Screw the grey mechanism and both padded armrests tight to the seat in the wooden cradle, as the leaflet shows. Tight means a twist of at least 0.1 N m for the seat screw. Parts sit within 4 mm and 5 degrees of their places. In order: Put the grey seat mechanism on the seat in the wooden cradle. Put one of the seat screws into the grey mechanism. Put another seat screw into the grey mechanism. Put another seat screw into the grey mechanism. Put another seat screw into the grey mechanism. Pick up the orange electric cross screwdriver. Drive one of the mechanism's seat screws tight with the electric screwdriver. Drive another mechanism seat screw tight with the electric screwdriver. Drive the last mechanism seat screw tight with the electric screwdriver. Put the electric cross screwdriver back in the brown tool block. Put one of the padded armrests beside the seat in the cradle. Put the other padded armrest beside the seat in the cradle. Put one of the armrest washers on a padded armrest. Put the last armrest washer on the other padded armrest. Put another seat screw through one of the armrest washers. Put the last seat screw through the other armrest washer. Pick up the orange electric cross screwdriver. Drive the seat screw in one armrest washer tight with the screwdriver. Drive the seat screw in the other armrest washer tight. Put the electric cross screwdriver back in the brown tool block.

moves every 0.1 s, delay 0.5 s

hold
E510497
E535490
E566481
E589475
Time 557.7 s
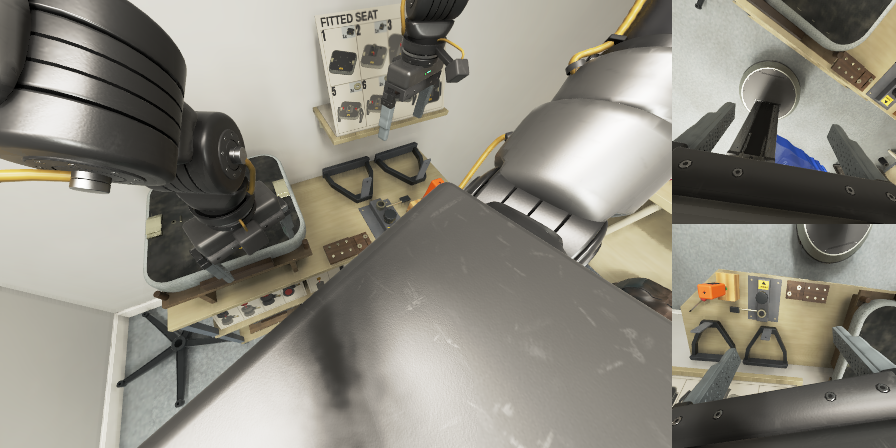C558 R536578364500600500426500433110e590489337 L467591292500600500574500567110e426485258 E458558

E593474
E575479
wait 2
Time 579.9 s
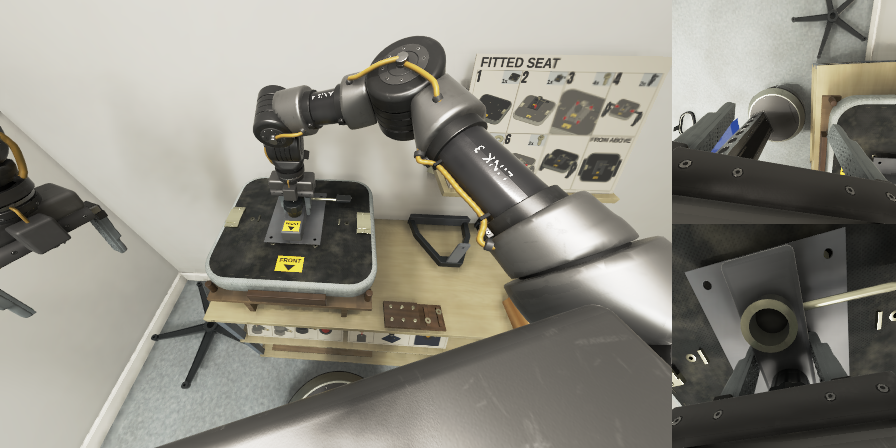C550 R472622364500600500600500494054e526532338 L403579290491599486533517593110e373489252 E485550

R500499499
R500501499
R500502498
R500502498
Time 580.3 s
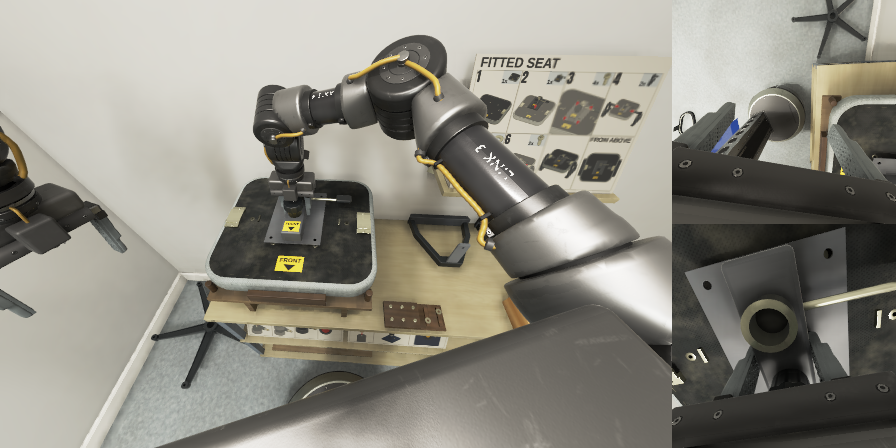C550 R472622363500600500600500494054e526532338 L403579290491599486533517593110e373489252 E485550

R501502498
R501502499
R501502499
R500502499
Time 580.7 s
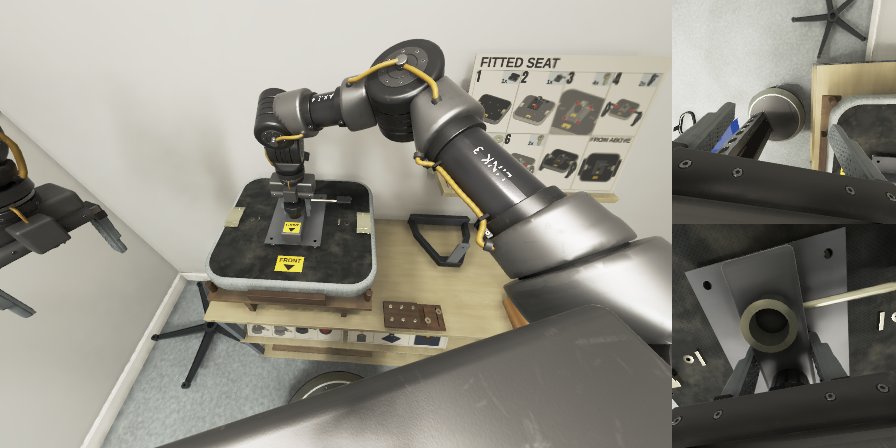C550 R472623363500600500600500494054e526533338 L403579290491599486533517593110e373489252 E485550

R500501498
R500499498
hold
R500503499500501500521
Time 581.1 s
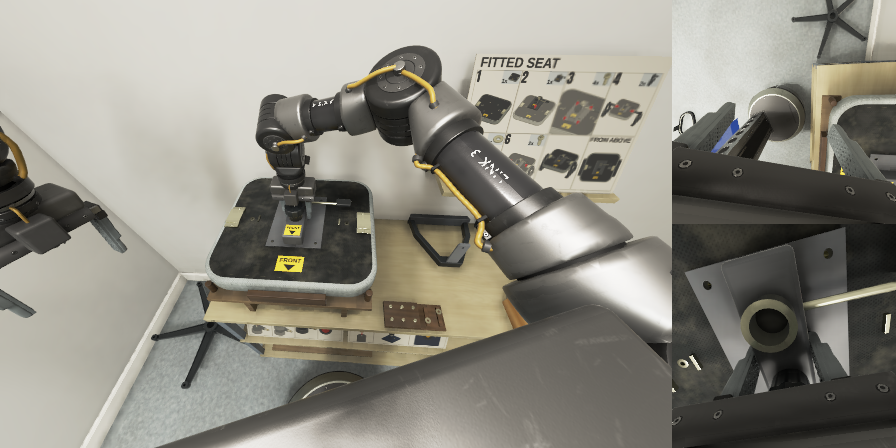C550 R472626363500600500600500494054e526535339 L403579290491599486533517593110e373489252 E485550

hold
hold
hold
hold
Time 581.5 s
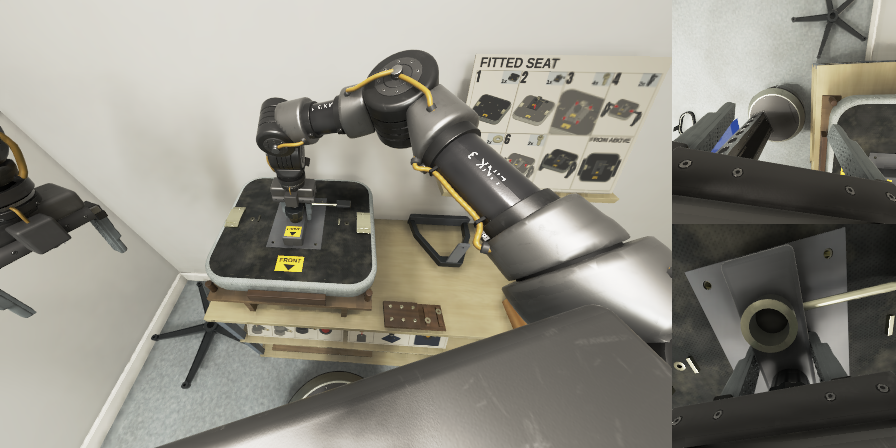C550 R472627363500600500600500494054e525536339 L403579290491599486533516593110e373489252 E485550

hold
hold
hold
hold
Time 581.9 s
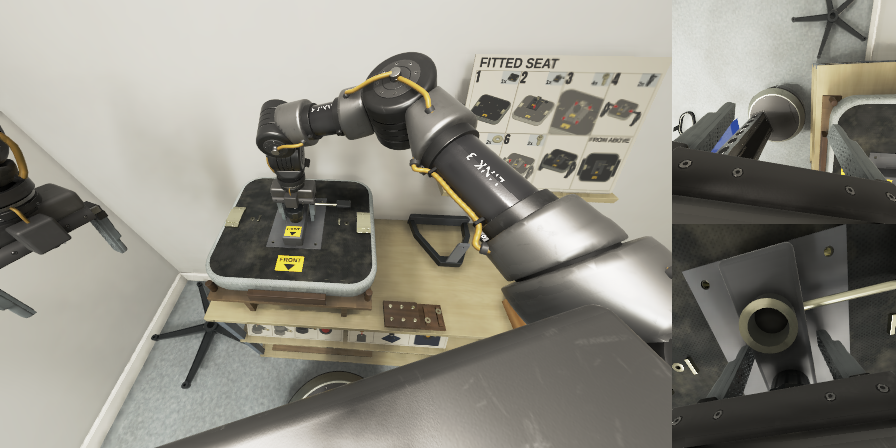C550 R472628364500600500600500493075e525537339 L403579290491599486533516593110e373489253 E485550

hold
R500500501
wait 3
R500489500
R500478500
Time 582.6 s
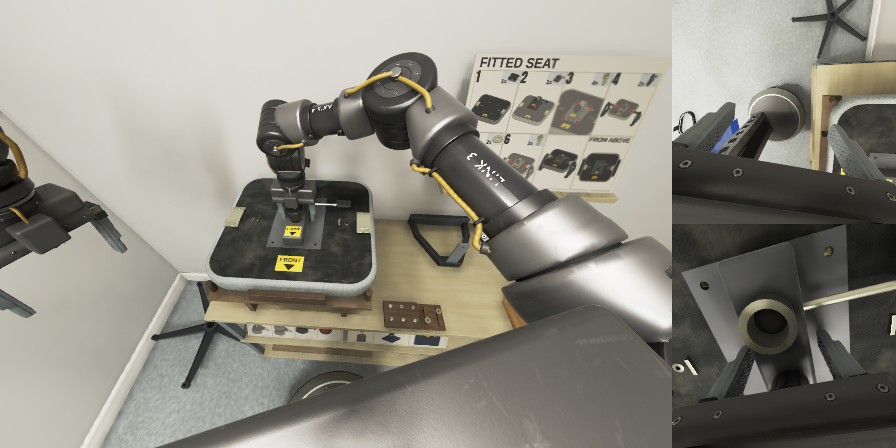C550 R472628363500600500600500493075e525537339 L403579290491599486533516593110e373489252 E485550

R500464500
R501458499
R502455499
R503456499e505468491
R507454499e507461488
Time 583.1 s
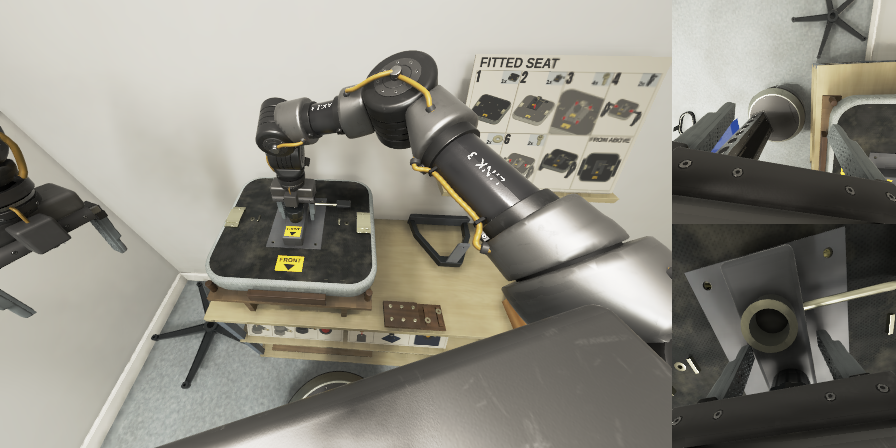C550 R472626364500600500600500493075e525536339 L403579290491599486533516593110e373489252 E485550

R512454498500500500460e512460488
R519460496500500500460e520468493
R526471495500500500460
R535486494500500500460
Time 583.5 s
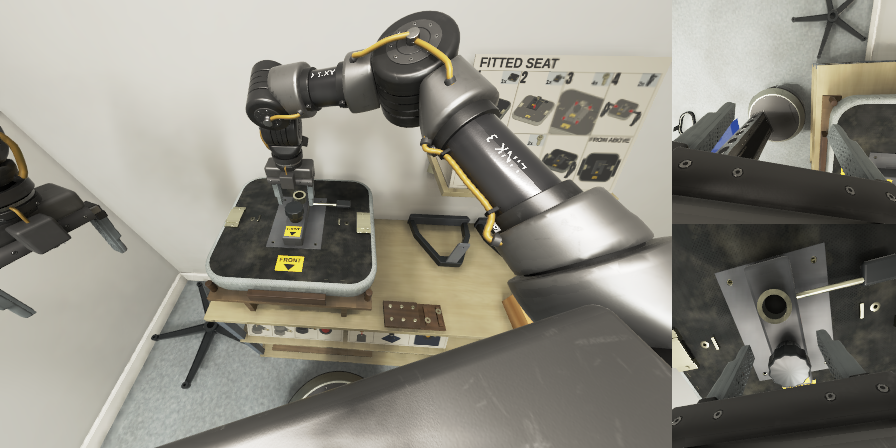C550 R472610364500600500600500493075e526526337 L403579290491599486533516593110e373489253 E485550

R543498492500500500473
R549509488
R553515484
R554518481
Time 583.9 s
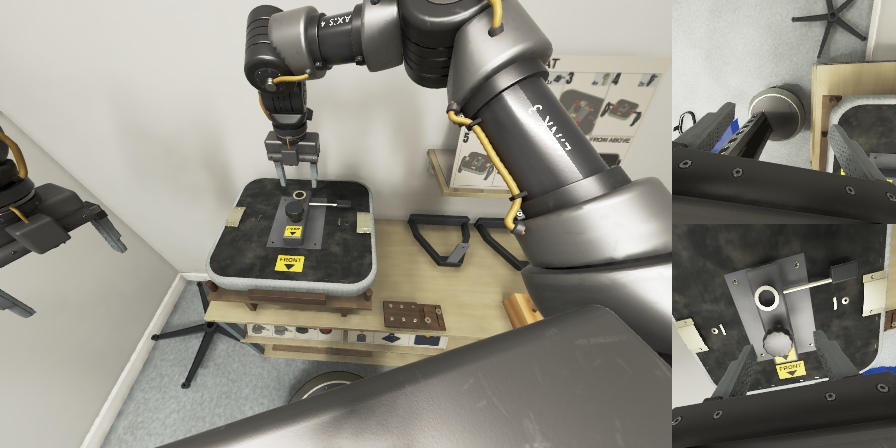C550 R478593363500600501600500493060e531512334 L403579290491599486533516593110e373489253 E485550

R555520479e554506504
R553521477
R551523476
R549526476
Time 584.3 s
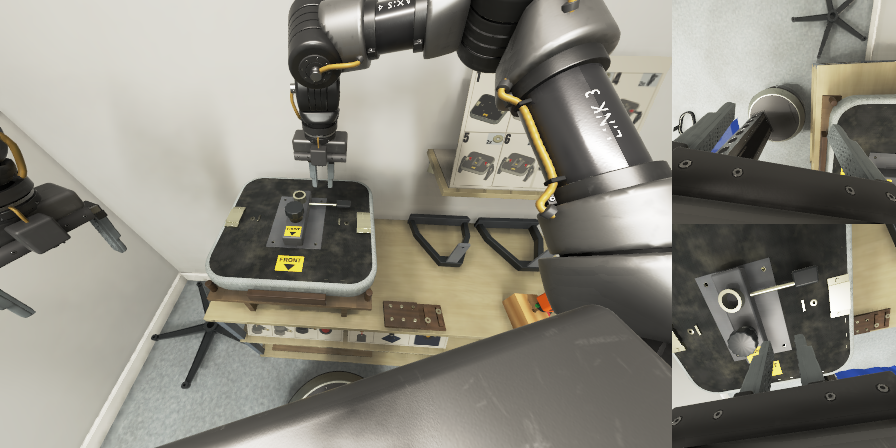C550 R494593359499600501600501493026e549508336 L403579290491599486533516593110e373489252 E485550

R548530477
R544533478
R542537478
R538541477e530526498
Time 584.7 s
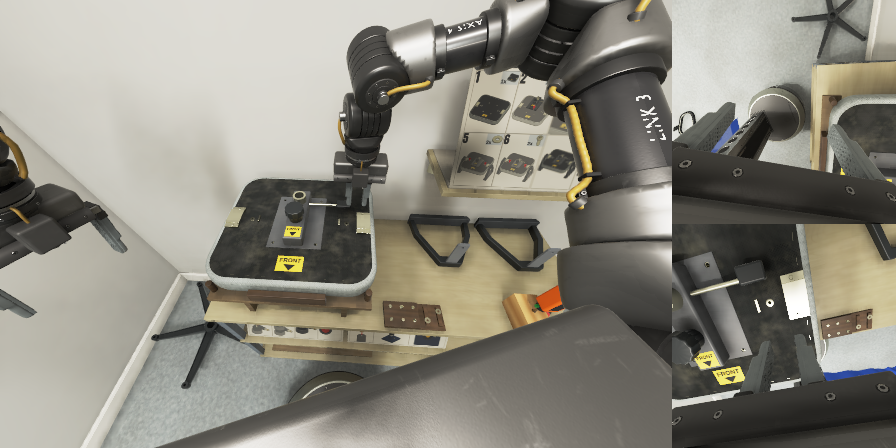C550 R515601351499600501600501493026e570511338 L403579290491599486533516593110e373490253 E485550

R534544477
R529547477
R524549477
R518550476500499500500
